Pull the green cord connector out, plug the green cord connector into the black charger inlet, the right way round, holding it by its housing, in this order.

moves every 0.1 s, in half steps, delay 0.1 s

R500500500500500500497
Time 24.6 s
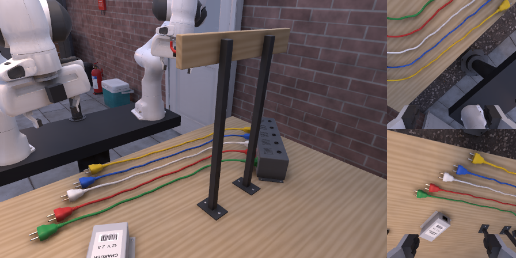C527 R413570397511599501561492579080e318492472 L483560488490599490401490504080e490507613

R502502501501508498500 L500500497501498496500
R503506500501522498492 L498500493500492487496
R505512497504540498500 L497502487499486476500
R508518496505558497486 L499504482499480466493
R508522496507568495500 L503506474497476459500
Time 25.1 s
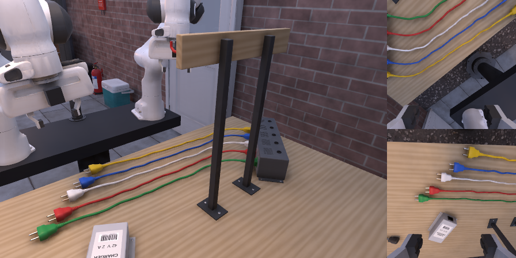C527 R414572396513599501577489562066e319492472 L483560486503599490400503496080e486504612

R508522496506572492494 L507510469494472457495
R511520496506576492500 L519518464493468458500
R511522496507576495494 L528524456489466463495
R509522495507574495500 L540536447486464473500
R508520496507574495494 L553548440482462488495
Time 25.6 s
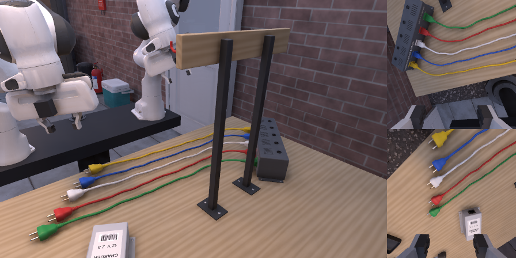C527 R417578395517598497598483495054e320493471 L487565476541591491413536466063e467495600

R509522495507574495500 L562556439481464498500
R511524496505574494500 L569554443479466501496
R511524496508574491500 L572552445479468501500
R511522496510574488500 L576556448482470501495
R511522496512574489500 L577562452483470502500
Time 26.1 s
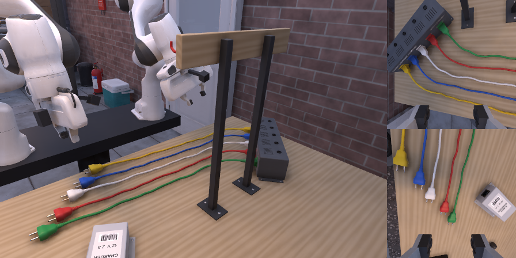C527 R420584394520598490563480425048e323493469 L506581459546589492433529432049e434500565

R511522499512572489500 L576564456483470502500
R511522496511572486500 L575566458480472502500e505562414
R509520495511574486500 L575568461480472502500
R508520496511574486500 L574570465483470502500
R510522498511572486500 L574572469483470502500
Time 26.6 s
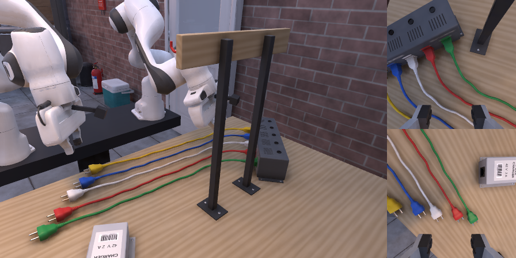C527 R422589393523596486503485401048e326494467 L525598449546589492453517414049e435513545

R510522498511570486500 L568572473480470502500
R511520496511568486500 L564572477480470502500
R508518496510558490500 L551562485485474503500e529558461
R505514497508542493500 L536548490489482501500
R503506500504524495500 L518526494492490501500
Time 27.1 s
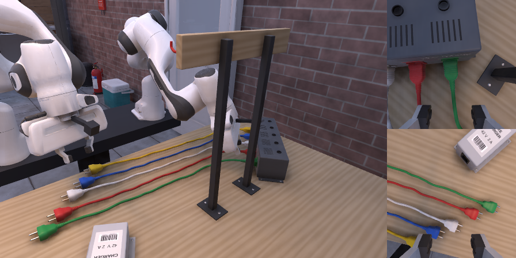C527 R424595392524595481443498418048e329496465 L541616443546589492478503403049e445531531

L510508498
R498502499500500500500 L503498497498500499500
hold
hold
L506504499500500497500
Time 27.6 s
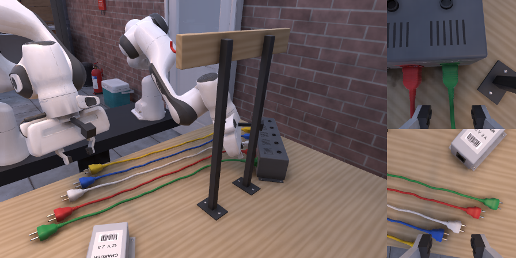C527 R425595392524595481438500422048e330496465 L542619442546588491481500402049e446534529

L510512498498500493500
L515522497497500487500
L520528498497502485500
L521530496497502485500
L521528496496500489500
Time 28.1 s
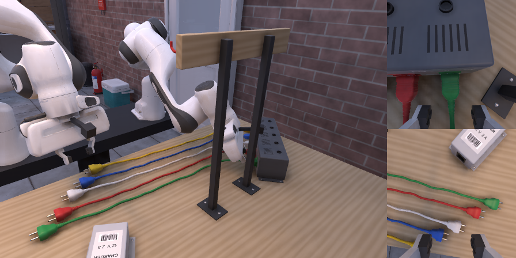C527 R425595392524595481438500422048e330496465 L546623442554583489480500402049e446539527

L518524497498500493500
L517520498
L511514499
hold
hold
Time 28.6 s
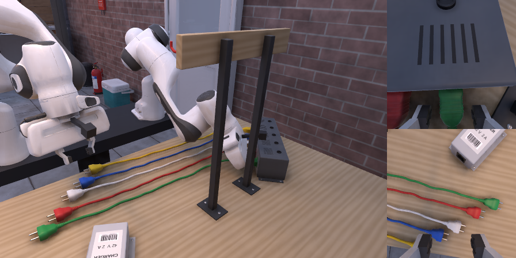C527 R425595392524595481438500422048e330496465 L550629441558581488480500402049e448545525

L500500500500500500460
L500500500500500500460
L500500500500500500460
hold
L500500500500500500472
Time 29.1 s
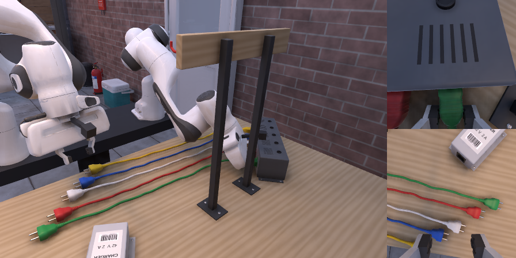C527 R425595392524595481438500422048e330496465 L550629441558581488480500402025e448545525

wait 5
L496500499
L491500498500498500500
L484500497500496500500
L477500497500496500500
L471500497500496500500
L469500500502496501500
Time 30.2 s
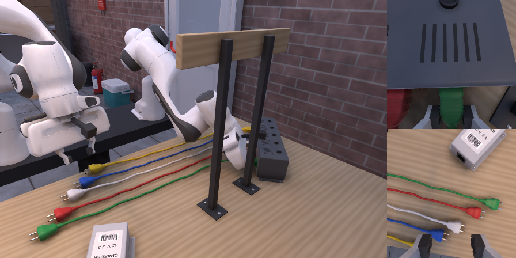C527 R425595392524595481438500422048e330496465 L550629441558581490483500401025e447546524

L472500500
R500500500
hold
hold
hold
